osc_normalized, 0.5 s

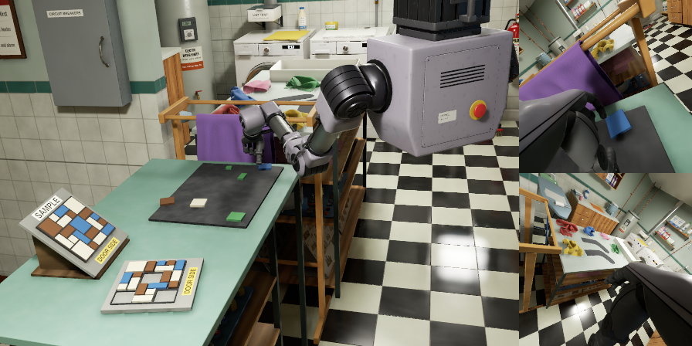R 611 -426 402, 0 0 -100, 100 0 0, 96, tips 15 -12 123, 26 105 124, 5 106 125, -16 106 122, -40 102 103. L 676 205 45, -1 -1 -100, -93 36 1, 31, tips 15 -15 109, 24 -78 110, 5 -43 74, -11 -40 66, -27 -38 59. Base. Camera -1047 874 783, 86 -33 -39, -39 -92 -7

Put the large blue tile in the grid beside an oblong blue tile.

[0.000, 0.000, 0.000, 0.000, 0.000, 0.000, -1.00, 0.000, 0.000, 0.000, 0.000, 0.000, 0.000, 0.000, 0.000, 0.000, 0.000, 0.000, 0.000, 0.000, 0.000, 0.000, 0.108, -0.115, -0.083, 0.003, -0.013, 0.087, 0.37, 0.000, 0.000, 0.000, 0.000, 0.000, 0.000, 0.000, 0.000, 0.000, 0.000, 0.000, 0.000, 0.000, 0.000, 0.000, 0.000, 0.000, 0.000]
